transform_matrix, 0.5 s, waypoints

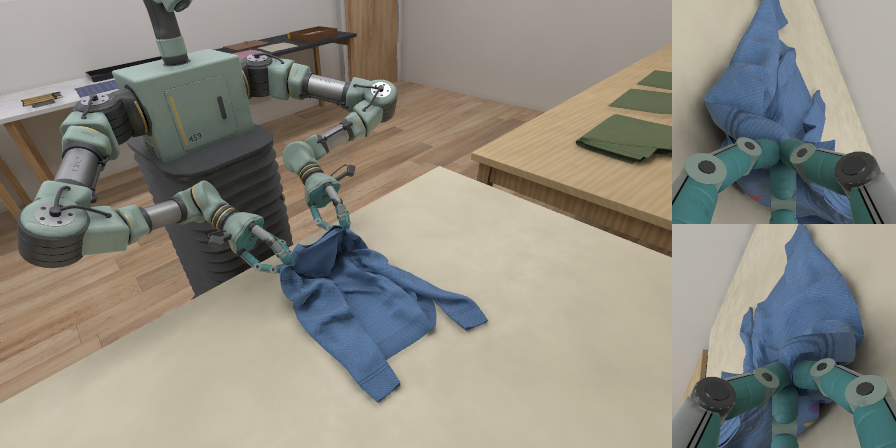R 521 -88 88, 90 24 -37, -38 0 -93, 3, tips 0 -4 147, 9 9 147, -10 7 145. L 521 80 88, 90 -24 -37, 38 0 92, 1, tips 0 5 147, 6 -8 147, -10 -6 145. Base. Camera 1046 -373 601, -62 51 -59, 68 73 -8
right matrix: 0.222 -0.378 0.899 0.521 -0.971 -0.003 0.239 -0.088 -0.087 -0.926 -0.368 0.088; gripper: 0.003; thumb: 0.000 -0.004 0.147; index: 0.009 0.009 0.147; middle: -0.010 0.007 0.145
left matrix: 0.225 0.382 0.896 0.521 0.970 -0.004 -0.242 0.080 -0.089 0.924 -0.371 0.088; gripper: 0.001; thumb: 0.000 0.005 0.147; index: 0.006 -0.008 0.147; middle: -0.010 -0.006 0.145
base: 0.000 0.000 0.000

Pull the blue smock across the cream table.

right matrix: 0.190 -0.416 0.889 0.490 -0.978 0.001 0.209 -0.087 -0.088 -0.909 -0.407 0.051; gripper: 0.022; thumb: 0.000 0.020 0.131; index: -0.019 -0.011 0.125; middle: 0.014 -0.008 0.127
left matrix: 0.193 0.425 0.884 0.489 0.977 -0.003 -0.212 0.081 -0.087 0.905 -0.416 0.051; gripper: 0.022; thumb: 0.000 -0.018 0.131; index: -0.020 0.012 0.124; middle: 0.015 0.009 0.126
